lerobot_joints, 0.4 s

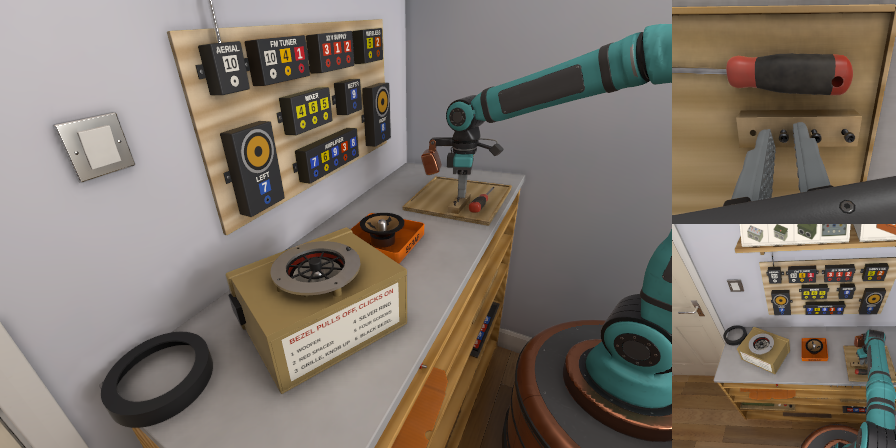R joints 24 -9 119 0 70 -27, 503 -195 867, 0 0 -100, -6 100 0, 18. Camera 377 824 1301, 43 -78 -46, -90 -43 -10
{"j1.pos": 23.9, "j2.pos": -9.1, "j3.pos": 118.8, "j4.pos": 0.0, "j5.pos": 70.5, "j6.pos": -27.4, "grip.pos": 17}

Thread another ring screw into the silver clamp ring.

{"j1.pos": 23.7, "j2.pos": -9.3, "j3.pos": 119.0, "j4.pos": -0.1, "j5.pos": 70.0, "j6.pos": -27.2, "grip.pos": 0}
